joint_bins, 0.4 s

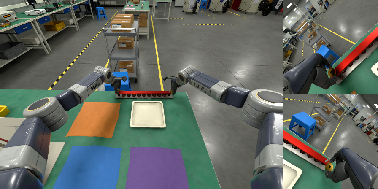R joints 24 85 -99 48 72 -47 34, 724 -204 72, 0 0 -100, 100 -2 0, 13, tips 14 28 125, 15 67 126, 7 45 62, -10 43 56, -22 42 51. L joints 14 77 -81 32 70 -47 10, 750 162 56, 0 0 -100, -99 17 1, 16, tips 17 -25 124, 15 -68 125, 7 -45 69, -10 -42 62, -22 -41 56. Torso joints 523. Base. Head 0 43. Camera 118 0 610, 73 0 -68, 0 -100 0

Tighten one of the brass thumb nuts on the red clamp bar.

128 128 128 128 128 128 128 0 128 128 128 128 128 128 128 128 128 128 128 128 128 128 128 128 128 128 128 128 128 128 0 124 121 126 130 135 126 128 128 128 128 128 128 128 128 128 128 128 128 128 128 128
